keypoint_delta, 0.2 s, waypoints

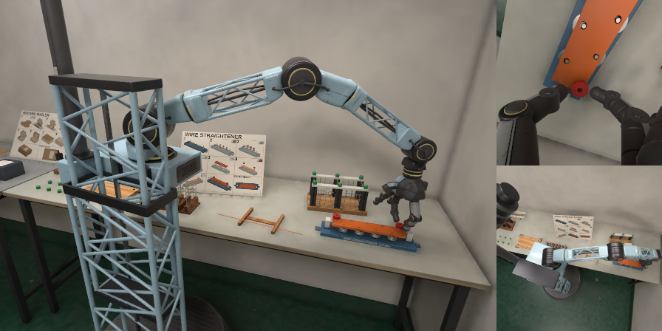R 569 569 946, 1 100 0, -14 0 99, 34, tips 0 -30 176, 30 124 157, 0 27 178, -30 125 157. Base. Camera 653, 1 36 93, 100 -2 0

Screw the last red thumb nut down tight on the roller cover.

R500501500518501511483501489t500500500i500500500m500500500r500499500 B500500500
